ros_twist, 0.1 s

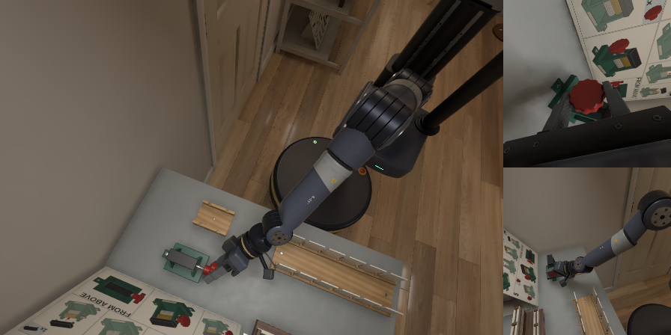R 770 -172 74, 76 -34 -55, 62 16 77, 49. Camera 782 -117 859, -38 -17 -91, -57 82 9

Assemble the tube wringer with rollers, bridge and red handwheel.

twist: {linear: {x: 0.007, y: -0.024, z: 0.000}, angular: {x: -0.03, y: 0.02, z: 0.00}}
gripper: {position: 0.039}
